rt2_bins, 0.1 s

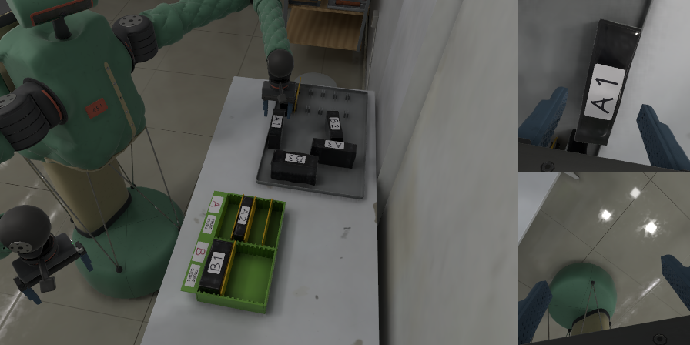R 485 -498 234, 0 0 -100, -32 -95 0, 110. L 559 371 110, 0 -1 -100, -93 -37 0, 70. Camera 1078 -667 1104, -33 58 -75, 86 50 1

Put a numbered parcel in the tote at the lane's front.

0 128 128 128 128 128 128 0 128 128 128 128 128 128 92
